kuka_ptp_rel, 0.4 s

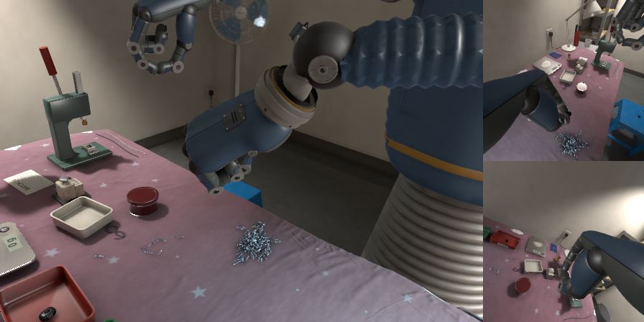R joints 161 26 -22 128 14 27 -32, 599 -590 318, 19 -14 -97, 90 -38 23, 0, tips 29 62 175, 34 84 178, 11 70 109, -19 67 97. L joints 84 0 86 63 99 47 -151, 661 -292 191, -42 -27 -87, -75 64 16, 0, tips 27 -58 198, 30 -88 200, 11 -72 101, -19 -69 90. Torso joints 255. Camera 1108 131 530, -67 -59 -45, -67 74 3

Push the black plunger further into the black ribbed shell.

R: PTP_REL {A1 1.22, A2 1.23, A3 -7.64, A4 -8.71, A5 0.35, A6 -17.98, A7 -2.06}
L: PTP_REL {A1 0.57, A2 -7.40, A3 -4.91, A4 -3.08, A5 -8.03, A6 -3.72, A7 -3.81}
